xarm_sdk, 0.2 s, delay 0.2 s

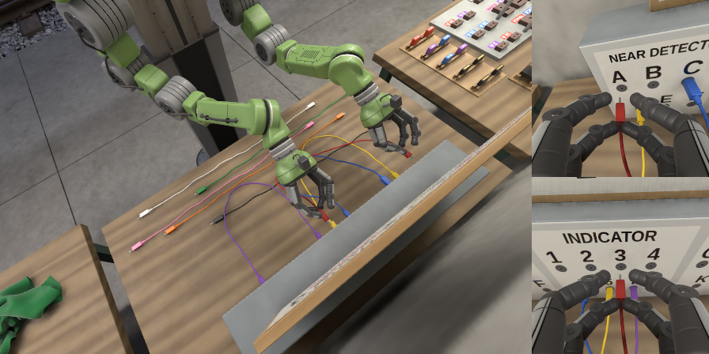R 688 -34 142, 86 -1 -51, -1 -100 0, 20, tips 18 -18 146, 18 18 146, -18 9 145, -18 -8 144. L 691 247 139, 85 11 -52, 0 -98 -21, 20, tips 18 18 147, 18 -18 147, -18 -8 144, -18 9 144. Base. Camera 796 -205 710, -40 19 -90, 59 80 -10
right.set_servo_cartesian([687.6, -34.0, 141.8, -179.9, -59.5, -0.9])
right.set_gripper_position(134)
right.move_thumb(18.4, -18.3, 146.1)
right.move_index(18.4, 17.5, 146.4)
right.move_middle(-18.4, 8.8, 144.6)
right.move_ring(-18.4, -8.5, 144.5)
left.set_servo_cartesian([690.7, 246.5, 139.2, -158.3, -55.8, -18.4])
left.set_gripper_position(132)
left.move_thumb(18.4, 17.9, 146.9)
left.move_index(18.4, -17.6, 146.6)
left.move_middle(-18.4, -8.2, 144.0)
left.move_ring(-18.4, 9.3, 144.5)
base.move(0.0, 0.0, 0.0)

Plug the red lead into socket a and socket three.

right.set_servo_cartesian([689.0, -35.0, 140.5, -179.9, -59.5, -0.9])
right.set_gripper_position(136)
right.move_index(18.4, 17.6, 146.7)
right.move_middle(-18.4, -8.2, 135.6)
right.move_ring(-18.4, 8.4, 135.6)
left.set_servo_cartesian([692.4, 246.1, 138.0, -158.3, -55.7, -18.3])
left.move_index(18.4, -17.6, 146.7)
left.move_middle(-18.4, 8.4, 135.5)
left.move_ring(-18.4, -8.2, 135.5)
